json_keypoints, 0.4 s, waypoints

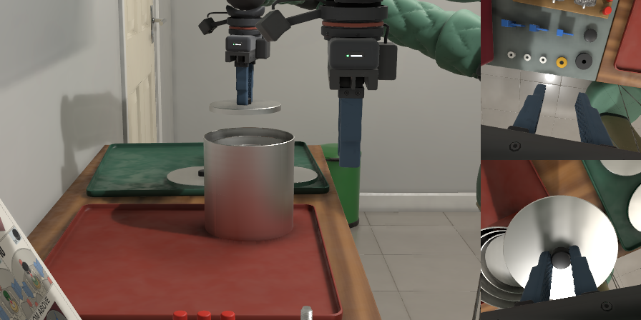R 623 -45 230, 1 0 -100, -18 -98 0, 23. L 451 635 287, 0 0 -100, 1 -100 0, 38. Base. Camera 487 1470 479, 9 -97 -24, -100 -9 0
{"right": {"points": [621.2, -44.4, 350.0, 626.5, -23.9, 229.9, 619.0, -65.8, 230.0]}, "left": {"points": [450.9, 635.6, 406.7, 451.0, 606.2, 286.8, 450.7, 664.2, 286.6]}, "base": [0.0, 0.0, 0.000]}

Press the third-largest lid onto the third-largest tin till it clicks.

{"right": {"points": [600.8, 60.2, 336.0, 605.6, 67.1, 215.9, 602.1, 47.0, 216.3]}, "left": {"points": [451.1, 636.7, 405.8, 451.2, 607.2, 285.9, 450.9, 665.2, 285.7]}}
